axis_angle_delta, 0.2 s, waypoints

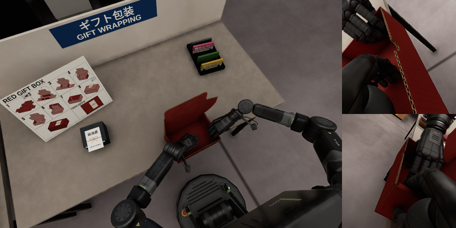R 385 -121 818, -12 25 -96, 0 97 25, 5, tips 13 43 119, 21 62 125, 4 63 124, -12 63 121, -27 67 109. L 407 40 798, 15 1 -99, -9 100 -1, 67, tips 17 -5 124, 20 -88 125, 4 -87 125, -13 -87 122, -28 -89 109. Base. Camera 233 237 1818, 34 -18 -92, -44 -90 1

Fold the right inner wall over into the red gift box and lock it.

right position: -0.8 0.4 -0.9; rotation: -0.99 -0.08 0.12 5.9; gripper: 0.7; thumb: 0.0 0.0 0.0; index: 0.0 0.2 0.0; middle: 0.0 0.3 0.0; ring: 0.0 0.3 0.0; little: 0.0 0.3 0.0
left position: -0.2 0.3 -1.6; rotation: 0.96 0.23 -0.13 1.5; gripper: 7.0; thumb: -0.5 -0.1 0.0; index: 0.2 -0.8 0.0; middle: 0.0 0.0 0.0; ring: 0.0 0.0 0.0; little: 0.0 0.0 0.1
base: 0.0 0.0 0.0
